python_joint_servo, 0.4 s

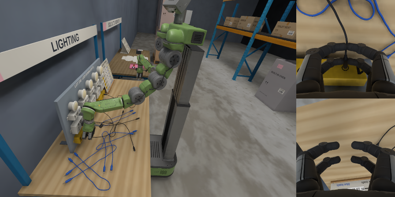R joints 57 -30 63 70 133 130 -3, 270 -484 919, 0 0 -100, 18 98 0, 22, tips 18 -19 131, 18 19 131, -18 19 131, -18 -20 131. L joints 21 23 18 44 31 -95 -83, 584 380 839, 12 0 -99, 0 100 0, 0, tips 18 7 132, 18 -5 131, -18 -11 130, -18 11 130. Torso joints 816. Base. Camera 250 1066 1636, -6 -84 -54, -100 1 10
right.servo_j([0.988, -0.523, 1.108, 1.217, 2.328, 2.264, -0.055])
right.gripper.move(0.022)
right.move_thumb(0.018, -0.019, 0.131)
right.move_index(0.018, 0.019, 0.131)
right.move_middle(-0.018, 0.019, 0.131)
right.move_ring(-0.018, -0.020, 0.131)
left.servo_j([0.370, 0.404, 0.323, 0.775, 0.550, -1.661, -1.448])
left.gripper.move(0.000)
left.move_thumb(0.018, 0.007, 0.132)
left.move_index(0.018, -0.005, 0.131)
left.move_middle(-0.018, -0.011, 0.130)
left.move_ring(-0.018, 0.011, 0.130)
torso.move(0.816)
base.move(0.000, 0.000, 0.000)

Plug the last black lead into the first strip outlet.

right.servo_j([0.986, -0.519, 1.105, 1.214, 2.328, 2.263, -0.051])
right.move_thumb(0.018, -0.020, 0.131)
right.move_middle(-0.018, 0.020, 0.131)
right.move_ring(-0.018, -0.019, 0.131)
left.servo_j([0.364, 0.437, 0.314, 0.754, 0.546, -1.644, -1.448])
left.move_thumb(0.018, -0.009, 0.119)
left.move_index(0.018, 0.019, 0.112)
left.move_middle(-0.018, 0.011, 0.115)
left.move_ring(-0.018, -0.010, 0.115)
